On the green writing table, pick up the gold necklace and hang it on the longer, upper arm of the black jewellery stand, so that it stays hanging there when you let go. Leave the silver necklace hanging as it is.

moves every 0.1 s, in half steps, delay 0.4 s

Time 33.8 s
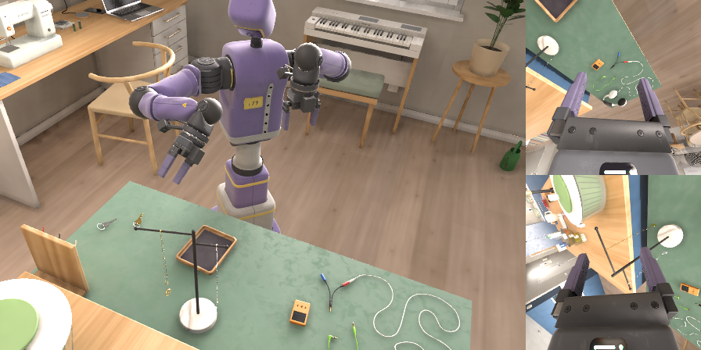C538 R451663448454566441529574560068e427645506 L529647489500600500592500539068e555623534

hold
hold
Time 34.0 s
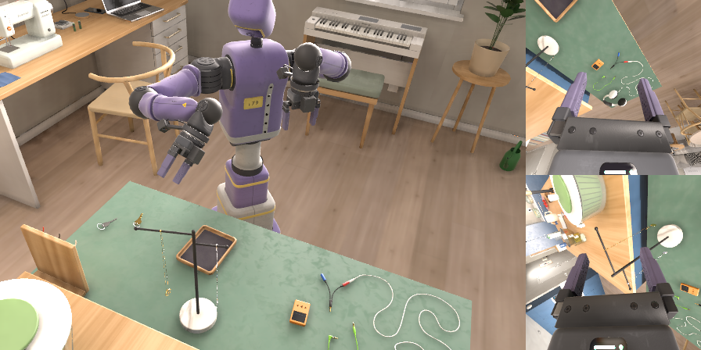C538 R451663448454566441529574560068e427645506 L529647489500600500592500539068e555623534

hold
hold
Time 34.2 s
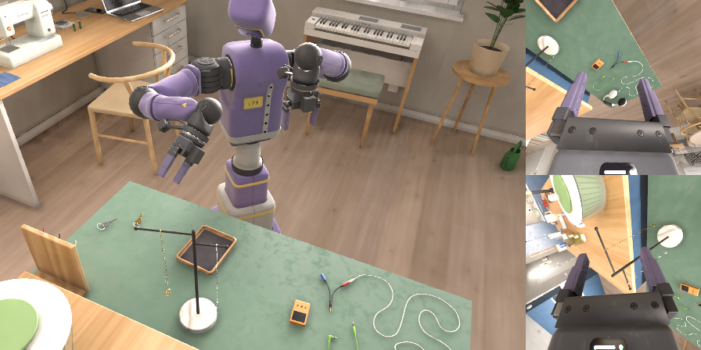C538 R451663448454566441529574560068e427645506 L529647489500600500592500539068e555623534

hold
hold
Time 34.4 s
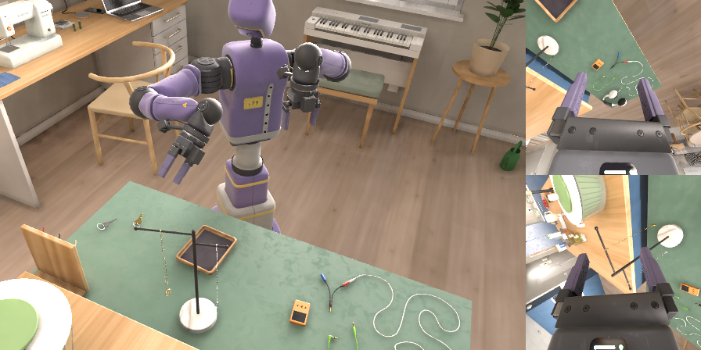C538 R451663448454566441529574560068e427645506 L529647489500600500592500539068e555623534

hold
hold
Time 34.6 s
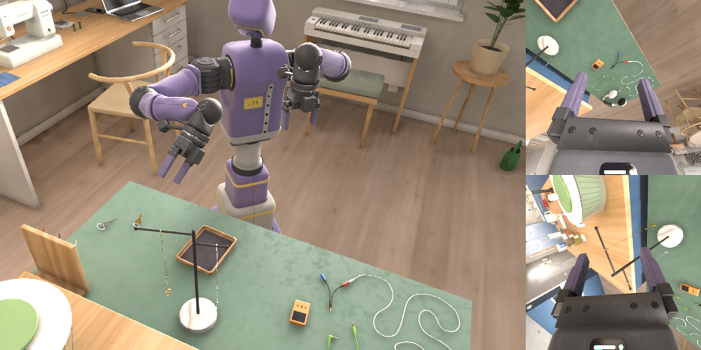C538 R451663448454566441529574560068e427645506 L529647489500600500592500539068e555623534

hold
hold
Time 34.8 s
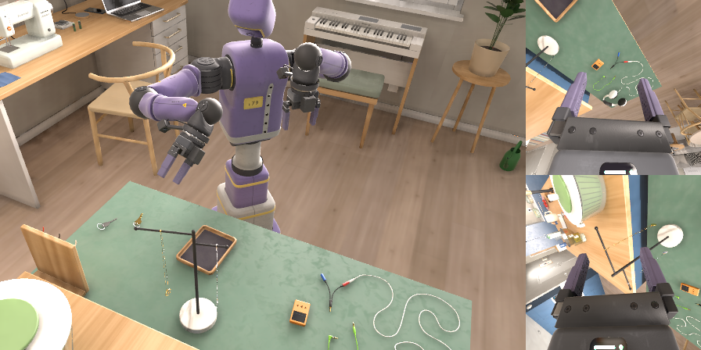C538 R451663448454566441529574560068e427645506 L529647489500600500592500539068e555623534

hold
hold
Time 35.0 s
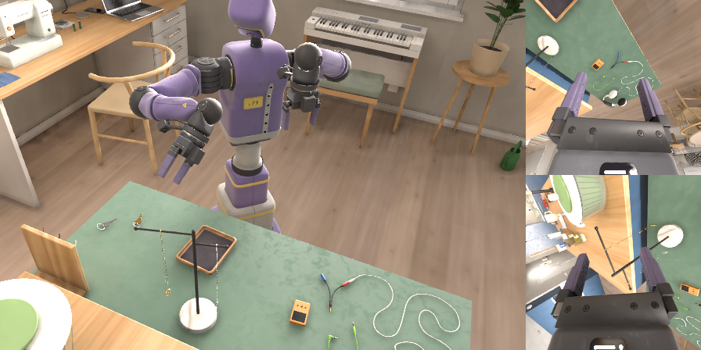C538 R451663448454566441529574560068e427645506 L529647489500600500592500539068e555623534

hold
hold
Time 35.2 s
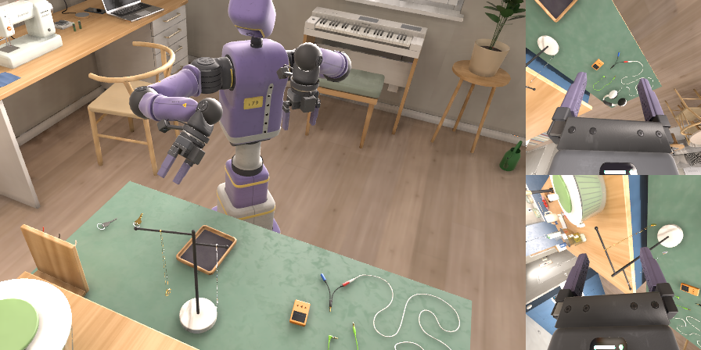C538 R451663448454566441529574560068e427645506 L529647489500600500592500539068e555623534

hold
hold
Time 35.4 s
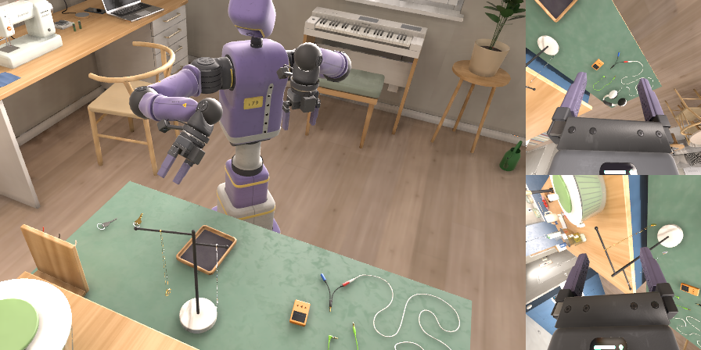C538 R451663448454566441529574560068e427645506 L529647489500600500592500539068e555623534

hold
hold
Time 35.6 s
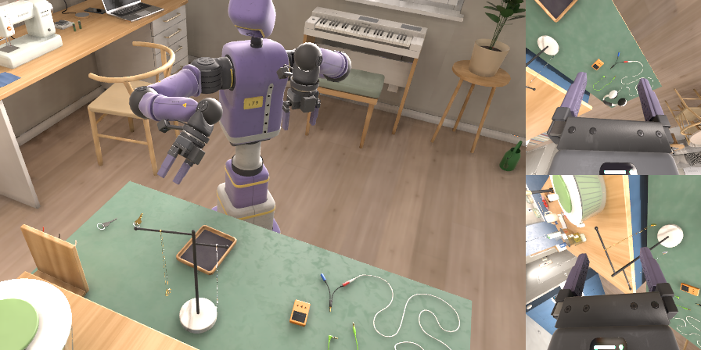C538 R451663448454566441529574560068e427645506 L529647489500600500592500539068e555623534

done
